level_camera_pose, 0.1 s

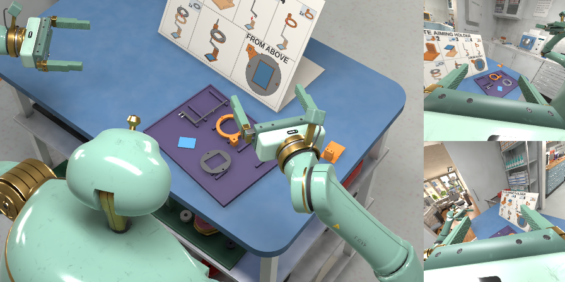R 71 949 791, -30 7 95, 95 11 29, 110. L -318 1111 1087, 100 7 -4, -4 3 -100, 110. Base. Camera 1363, -2 80 59, 100 3 0
R518737448470507595595511529110 L420778522600507496496503400110 B500500500

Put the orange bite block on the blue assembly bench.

B497466538
